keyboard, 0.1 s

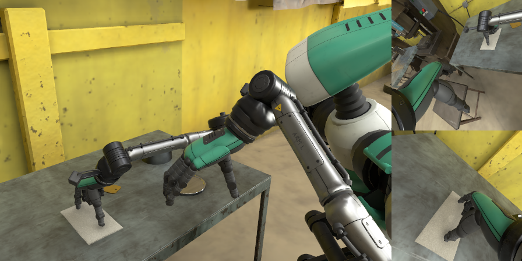R -277 561 771, -5 100 -5, -76 0 65, 66, tips 15 -9 124, 15 102 125, 6 44 74, -10 40 66, -22 39 59. L 21 338 534, 0 100 0, 100 0 4, 96, tips 15 12 123, 21 -106 124, 4 -106 125, -13 -107 122, -28 -104 102. Camera 1185, 1 37 93, 100 -2 0

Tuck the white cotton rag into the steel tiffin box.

R> f3
